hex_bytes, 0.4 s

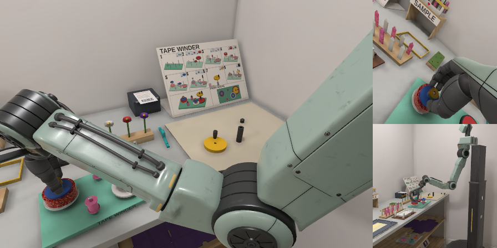R -315 395 359, 0 100 0, -57 0 82, 34, tips 17 30 148, 32 83 150, 8 82 149, -14 50 73. Base. Camera 483, 0 54 84, 100 0 0

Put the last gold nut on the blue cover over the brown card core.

800800800800800800B8180180C8057F77F38038017DA8078017F7828800800800
